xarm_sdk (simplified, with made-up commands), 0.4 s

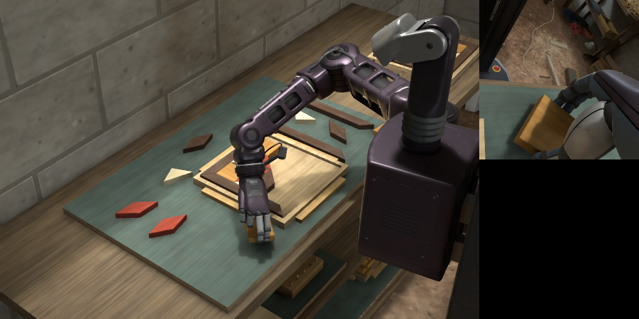R 379 -76 878, 0 0 -100, -61 80 0, 51, tips 12 8 105, 20 71 105, 5 72 105, -8 33 52, -17 33 47. Base. Camera -150 959 1924, 39 -70 -60, -88 -48 -1
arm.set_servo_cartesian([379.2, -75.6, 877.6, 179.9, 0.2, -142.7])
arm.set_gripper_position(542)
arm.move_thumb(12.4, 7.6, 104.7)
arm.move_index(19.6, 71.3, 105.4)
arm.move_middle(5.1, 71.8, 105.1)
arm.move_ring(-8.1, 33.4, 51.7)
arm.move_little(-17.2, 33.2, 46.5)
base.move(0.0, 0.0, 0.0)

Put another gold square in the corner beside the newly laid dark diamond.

arm.set_servo_cartesian([386.1, -132.5, 902.9, 179.8, 0.3, -160.1])
arm.set_gripper_position(384)
arm.move_thumb(13.3, 19.4, 103.8)
arm.move_index(19.0, 65.0, 105.2)
arm.move_middle(5.2, 66.0, 104.3)
arm.move_ring(-8.2, 33.4, 50.1)
arm.move_little(-17.3, 33.2, 44.3)
base.move(0.1, 0.1, 0.0)
